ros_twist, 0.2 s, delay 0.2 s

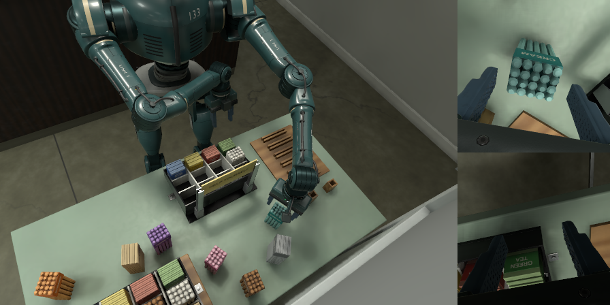R 220 148 104, 23 5 -97, -21 98 0, 60. L 623 218 119, 0 0 -100, -80 -60 0, 76. Base. Camera 865 -137 957, -49 26 -83, 32 94 10

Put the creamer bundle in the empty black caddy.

right_twist: {linear: {x: 0.000, y: 0.000, z: 0.000}, angular: {x: 0.00, y: 0.00, z: 0.00}}
right_gripper: {position: 0.060}
left_twist: {linear: {x: -0.001, y: 0.001, z: -0.022}, angular: {x: 0.00, y: 0.00, z: 0.00}}
left_gripper: {position: 0.076}
cmd_vel: {linear: {x: 0.000, y: 0.000}, angular: {z: 0.00}}
